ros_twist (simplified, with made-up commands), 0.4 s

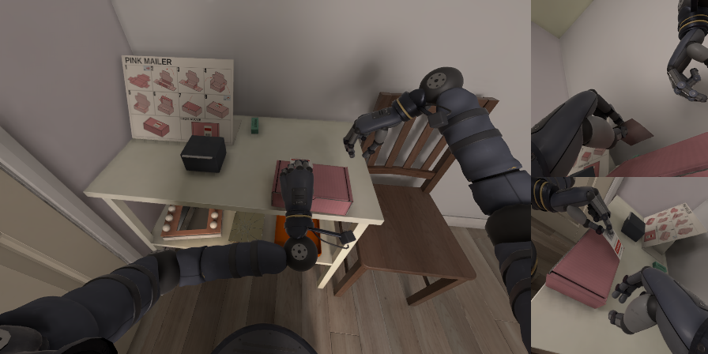R 608 -213 888, -1 0 -100, 13 99 0, 20, tips 15 30 124, 24 65 126, 6 64 125, -10 40 66, -21 39 60. L 532 -48 890, 96 1 -29, -28 -10 -95, 0, tips 15 -43 123, 17 -53 125, 6 -46 63, -10 -43 56, -22 -42 51. Base. Head 6 47. Camera 129 8 1272, 68 7 -73, 10 -99 0

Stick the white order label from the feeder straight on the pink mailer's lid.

right_twist: {linear: {x: 0.000, y: 0.000, z: 0.000}, angular: {x: 0.00, y: 0.00, z: 0.00}}
right_gripper: {position: 0.020}
right_thumb: {thumb_x: 0.000, thumb_y: 0.000, thumb_z: 0.000}
right_index: {index_x: 0.000, index_y: 0.000, index_z: 0.000}
right_middle: {middle_x: 0.000, middle_y: 0.000, middle_z: 0.000}
right_ring: {ring_x: 0.000, ring_y: 0.000, ring_z: 0.000}
right_little: {little_x: 0.000, little_y: 0.000, little_z: 0.000}
left_twist: {linear: {x: -0.009, y: -0.074, z: -0.002}, angular: {x: -0.02, y: 0.01, z: 0.00}}
left_gripper: {position: 0.000}
left_thumb: {thumb_x: 0.000, thumb_y: 0.000, thumb_z: 0.000}
left_index: {index_x: 0.000, index_y: 0.000, index_z: 0.000}
left_middle: {middle_x: 0.000, middle_y: 0.000, middle_z: 0.000}
left_ring: {ring_x: 0.000, ring_y: 0.000, ring_z: 0.000}
left_little: {little_x: 0.000, little_y: 0.000, little_z: 0.000}
cmd_vel: {linear: {x: 0.000, y: 0.000}, angular: {z: 0.000}}
head: {pan: 0.00, tilt: 0.00}
